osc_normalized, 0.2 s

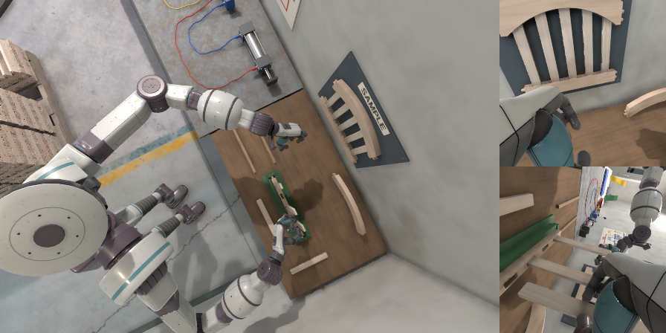R 527 -555 211, 85 -38 -36, 41 91 0, 11, tips 24 35 134, 26 77 136, 8 56 79. L 776 -290 200, -16 -42 -89, -94 35 0, 24, tips 24 -28 133, 25 -89 135, 9 -55 93. Base. Camera 514 -264 1407, 4 4 -100, 68 -73 0

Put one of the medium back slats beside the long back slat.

[0.024, 0.028, -0.030, 0.000, 0.000, 0.000, 1.00, 0.000, 0.000, 0.000, 0.000, 0.000, 0.000, 0.000, 0.000, 0.000, 0.000, 0.000, 0.000, 0.000, 0.000, 0.000, 0.60, 0.000, 0.000, 0.000, 0.000, 0.000, 0.000, 0.000, 0.000, 0.000, 0.000, 0.000, 0.000]
